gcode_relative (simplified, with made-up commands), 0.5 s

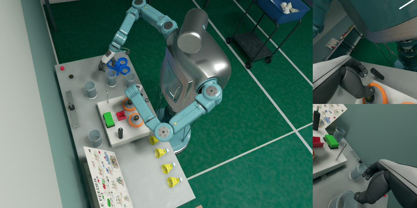R 438 -303 222, 0 0 -100, 97 24 0, 50, tips 15 14 124, 21 79 126, 4 79 125. L 327 -47 190, -1 1 -100, 55 83 0, 40, tips 15 -19 124, 21 -75 125, 4 -74 125. Base. Camera 657 614 1330, -31 -42 -85, -91 40 13

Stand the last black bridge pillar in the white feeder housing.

T1 G91 G1 X0.0 Y0.0 Z0.0 A0.0 B0.0 C0.0 S50.2
T2 G91 G1 X-46.9 Y-47.2 Z-48.5 A-0.4 B-0.3 C3.3 S40.1
